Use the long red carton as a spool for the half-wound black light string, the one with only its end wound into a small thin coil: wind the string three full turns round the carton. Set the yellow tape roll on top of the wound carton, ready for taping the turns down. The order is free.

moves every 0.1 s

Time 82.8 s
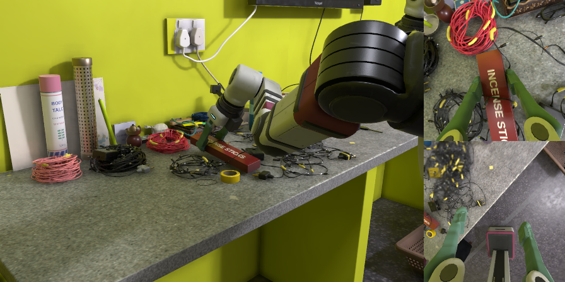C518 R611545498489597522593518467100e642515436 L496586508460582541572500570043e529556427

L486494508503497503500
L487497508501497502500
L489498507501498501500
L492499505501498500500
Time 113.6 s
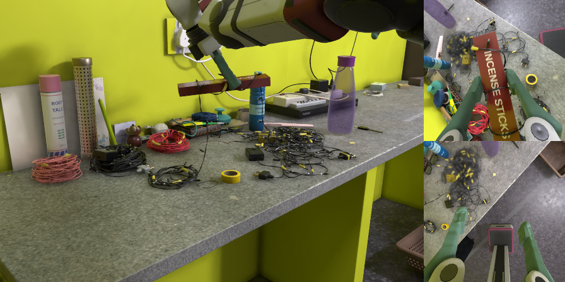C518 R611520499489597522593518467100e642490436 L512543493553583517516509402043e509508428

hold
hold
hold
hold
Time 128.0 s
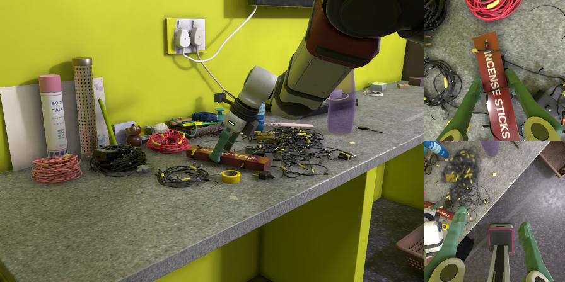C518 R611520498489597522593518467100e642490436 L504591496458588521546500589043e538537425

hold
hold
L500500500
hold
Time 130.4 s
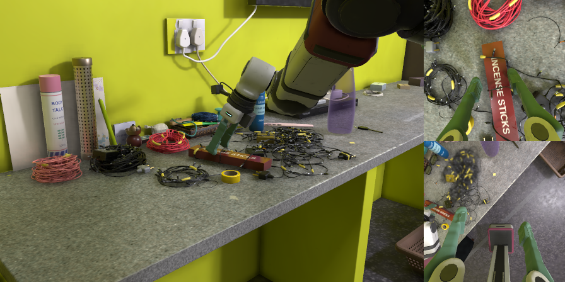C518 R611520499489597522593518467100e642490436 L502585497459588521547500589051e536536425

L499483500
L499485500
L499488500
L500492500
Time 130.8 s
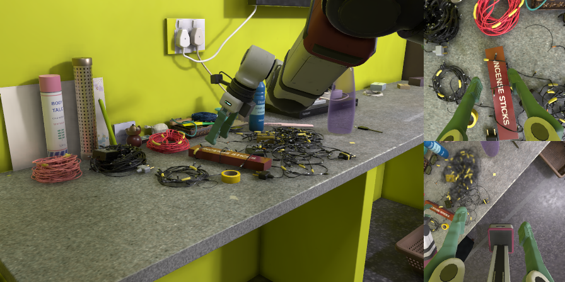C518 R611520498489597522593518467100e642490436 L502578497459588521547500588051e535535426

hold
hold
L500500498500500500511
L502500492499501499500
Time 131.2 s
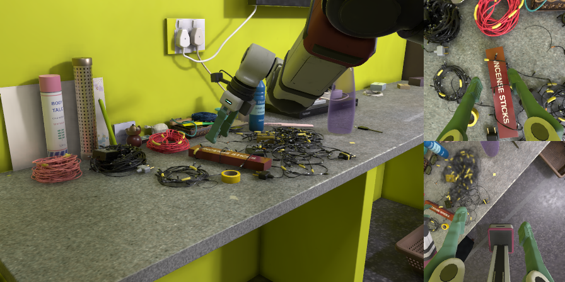C518 R611520499489597522593518467100e642490436 L502578496459589521547500588052e535536425

L503502484498503497500
L505503476497505496500
L506503469496506495500
L508504462495508493500
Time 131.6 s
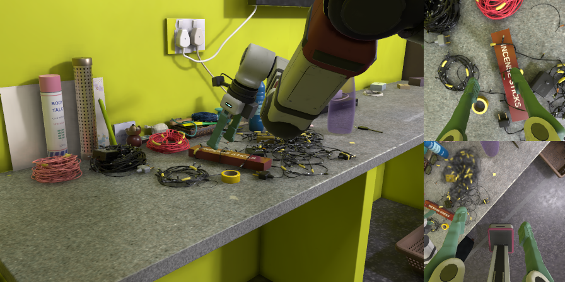C518 R611520499489597522593518467100e642490436 L505579485467592521554501584062e531545417

L509505457495509492500
L508505460496508493500
L507504466498507494500
L506504473496506495500
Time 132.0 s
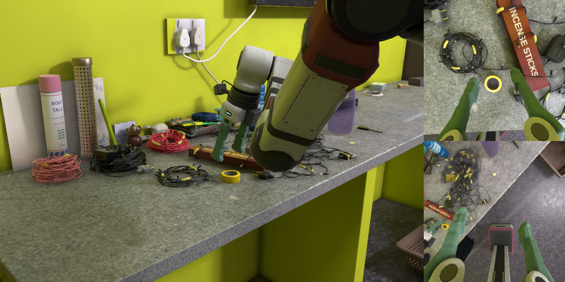C518 R611520498489597522593518467100e642490436 L508581468478595520564498577062e526555404

L504503480494504496500
L502501489
L501500496498500499500
hold
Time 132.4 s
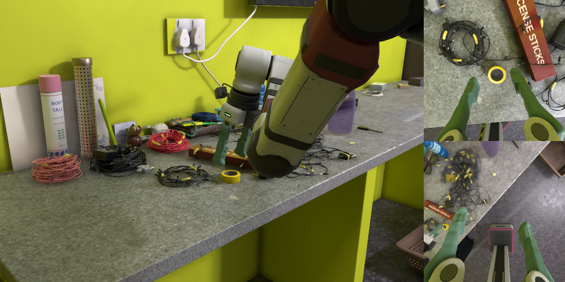C518 R611520498489597522593518467100e642490436 L509581464481597516566500575062e525556401

hold
L500505501502500500500
L500511501503501500500
L501515501501500500500
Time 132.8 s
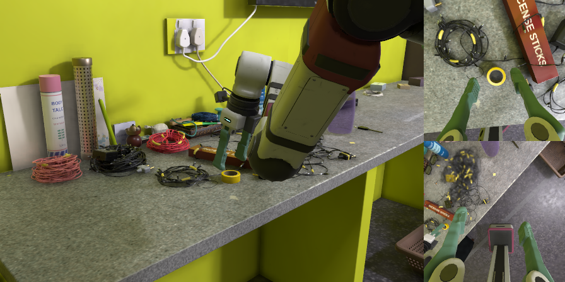C518 R611520498489597522593518467100e642490436 L509585465482597519566498575062e525557400

L501517500498499500500
L500518500497500500500
L501517500
L501512500
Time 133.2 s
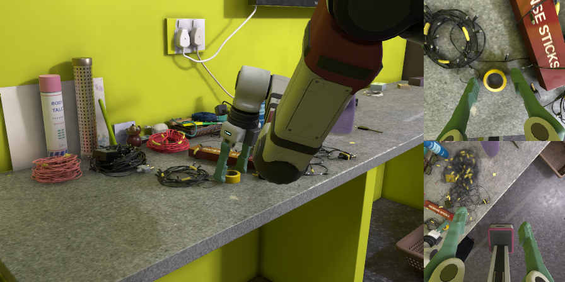C518 R611520499489597522593518467100e642490436 L510592465482597515566500575062e527558399

L500507500
hold
hold
L500500500501500500460
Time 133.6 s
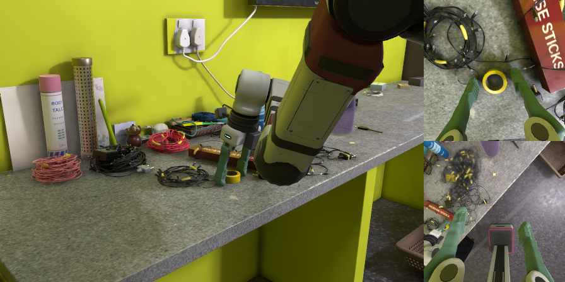C518 R611520498489597522593518467100e642490436 L510593465482597516566500575062e527559399

L500500500500500500460
L500500499500500500460
hold
L500500500
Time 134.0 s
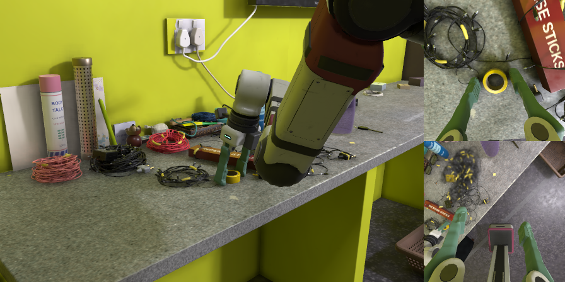C518 R611520498489597522593518467100e642490436 L510593465481597516566500575055e527559398

L500500501500500500460
L500500501500500500460
L500500500500500500460
L500500500500500500490
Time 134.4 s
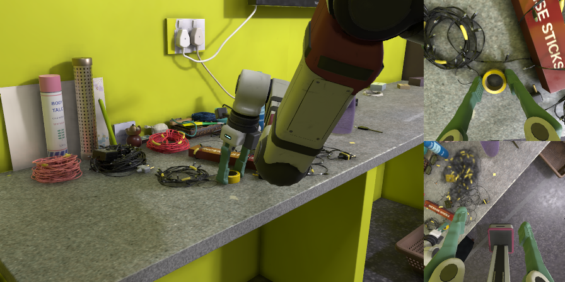C518 R611520499489597522593518467100e642490436 L510593465481597516566500575042e527559399

L500500499500500500490
L500500500500500500490
L500500500
hold
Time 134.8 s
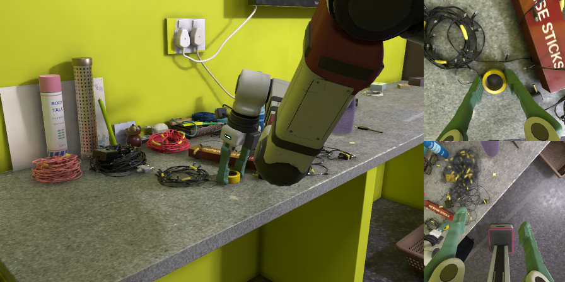C518 R611520498489597522593518467100e642490436 L510593465481597516566500575041e527559399

hold
hold
hold
L500495500
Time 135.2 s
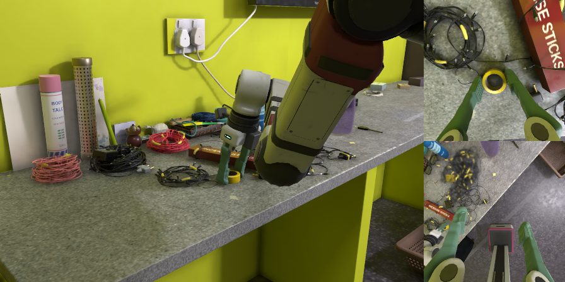C518 R611520498489597522593518467100e642490436 L510593465482597516566500575041e527559398

L500490501
L502485507
L503482512
L505481519499498500500
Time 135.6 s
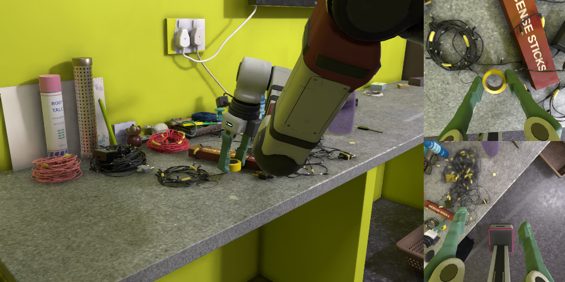C518 R611520498489597522593518467100e642490436 L510586469481597516565500576041e527556403

L506483526499497500500
L508487531499496501500
L508492532499494501500
L508497530499493501500
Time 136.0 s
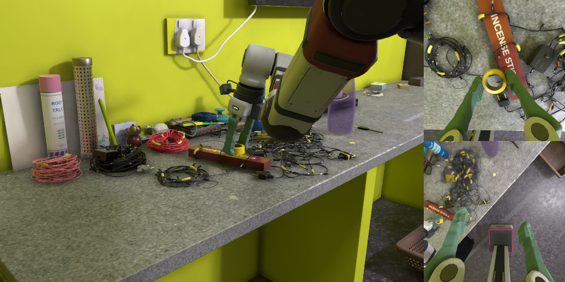C518 R611520499489597522593518467100e642490436 L514582482480597511559503581041e531546416

L507501526499493501500
L505504519499494501500
L503505513500496501500
L502505506
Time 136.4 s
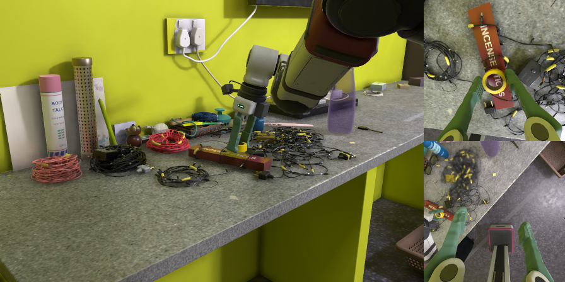C518 R611520499489597522593518467100e642490436 L515583490478597508553505585041e537536425

L501505502
L500504500500500500500
hold
L500500500
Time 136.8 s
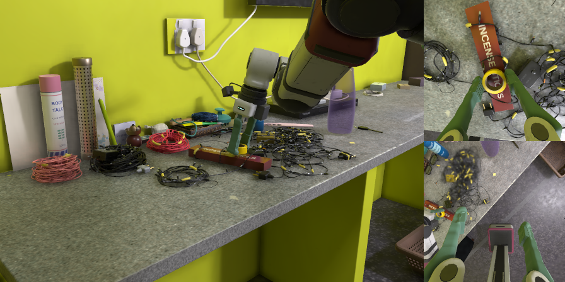C518 R611520498489597522593518467100e642490436 L516585490477597508553505585041e537535426

hold
hold
L500502500
L500504500
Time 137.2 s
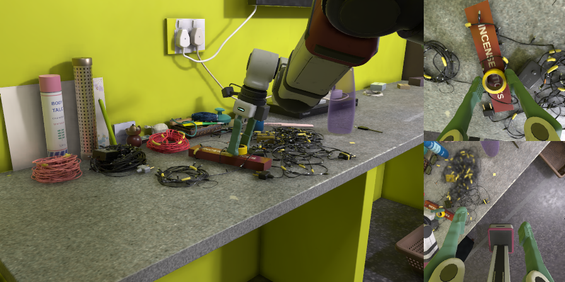C518 R611520498489597522593518467100e642490436 L515585490478597508553505585041e537535426

L500504500
L500503500
L500503499
hold
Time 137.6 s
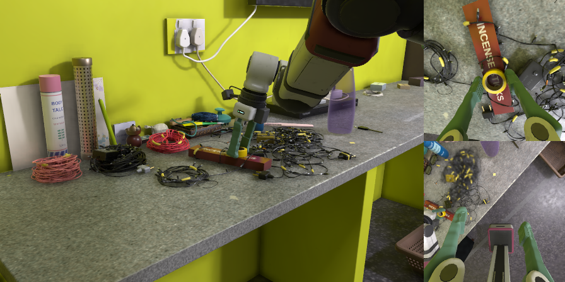C518 R611520499489597522593518467100e642490436 L515587490477597508553505585041e537535426

hold
L500501500500500500519
hold
hold
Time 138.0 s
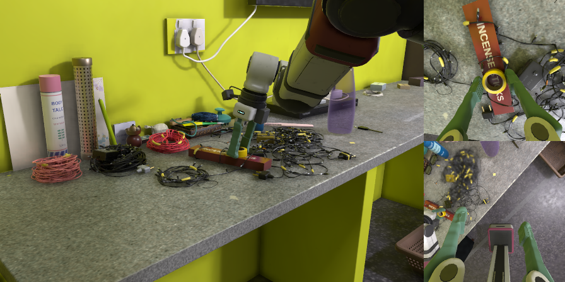C518 R611520498489597522593518467100e642490436 L515587490477597508553505585044e538536426

hold
hold
hold
L501499500
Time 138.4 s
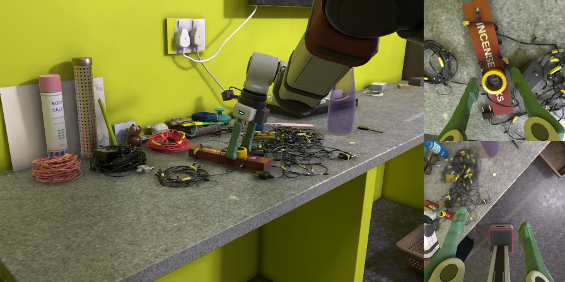C518 R611520498489597522593518467100e642490436 L515587490477597508553505585060e538536426

L500496500
L500492500
L499487499500500501500
L498482498501501502500
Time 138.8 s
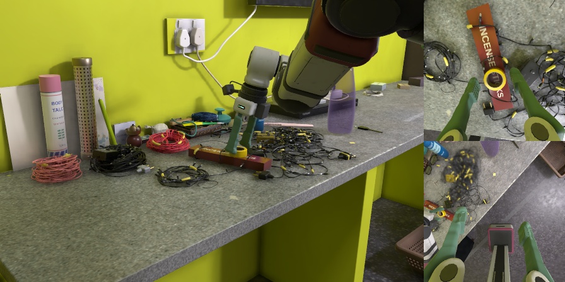C518 R611520499489597522593518467100e642490436 L515583490477597508553505585060e537536426

L495477497503502503500
L492473496504504504500
L489470495506506506500
L487468493508506508500
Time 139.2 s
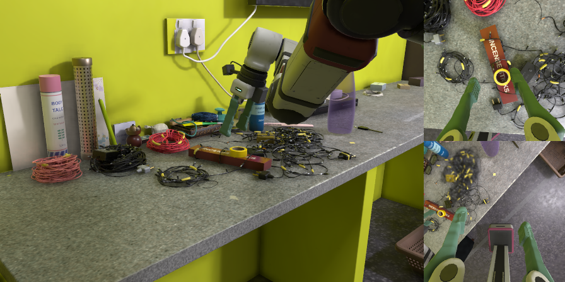C518 R611520499489597522593518467100e642490436 L512570488470594519558503581060e534540422

L487469492508506508500
L488472493507506507500
L490479495506505506500
L493485497504504505500
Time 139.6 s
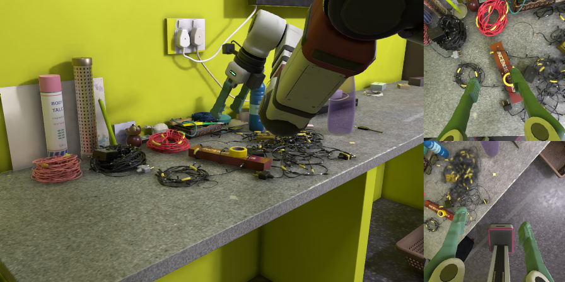C518 R611520498489597522593518467100e642490436 L507559485463587531565500576060e531544418

L496492498502502503500
hold
hold
hold
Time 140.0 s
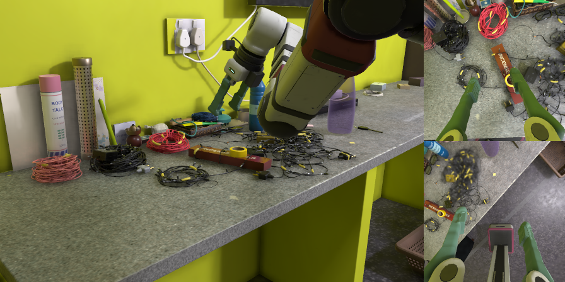C518 R611520498489597522593518467100e642490436 L506558485462586533566501575060e530545417

hold
hold
hold
hold
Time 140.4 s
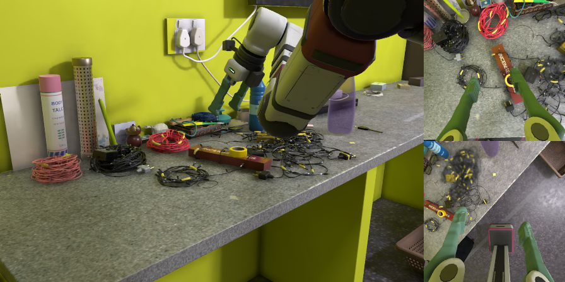C518 R611520498489597522593518467100e642490436 L506558485462587533566501575060e530545417

hold
hold
hold
hold
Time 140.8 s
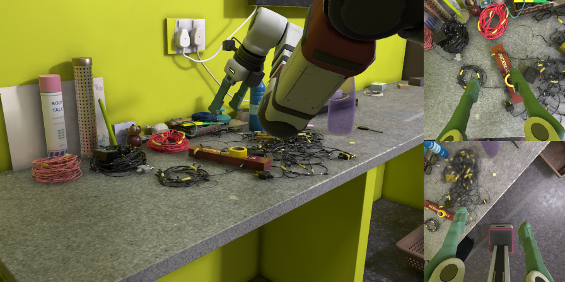C518 R611520498489597522593518467100e642490436 L506558485462587533566501575060e530545417

hold
hold
hold
hold
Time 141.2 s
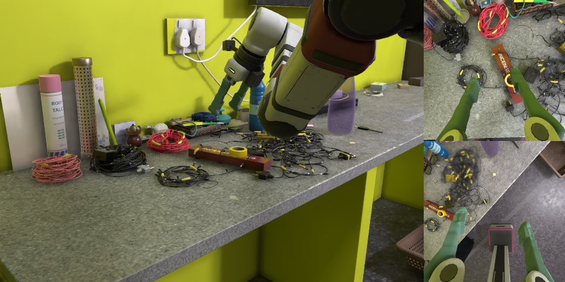C518 R611520498489597522593518467100e642490436 L506558485462587533566501575060e530545417

done
